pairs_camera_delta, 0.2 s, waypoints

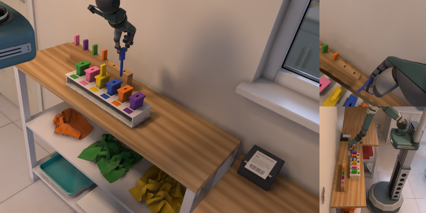R -141 -219 1145, -21 77 61, 66 -34 66, 9, tips 15 29 124, 16 62 125, 6 45 62. Camera 737, 15 -80 -58

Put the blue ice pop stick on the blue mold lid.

position x=-5 y=+3 z=-5 rotation rx=+0.2 ry=+0.0 rz=-0.4 grip=-9 thumb thumb_x=+2 thumb_y=+17 thumb_z=-5 index index_x=+3 index_y=-16 index_z=-6 middle middle_x=+0 middle_y=+0 middle_z=+1
